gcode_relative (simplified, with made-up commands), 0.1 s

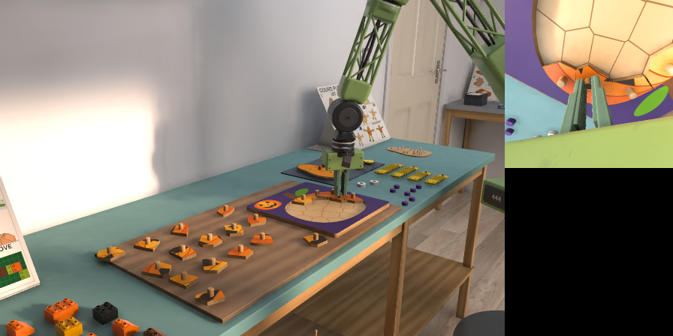R 645 -178 25, 0 0 -100, 100 -8 0, 10. Base. Camera 1290 1028 497, -29 -92 -28, -95 30 0

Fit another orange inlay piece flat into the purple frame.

G91 G1 X0.0 Y0.0 Z0.0 A0.0 B0.0 C0.0 S25.3
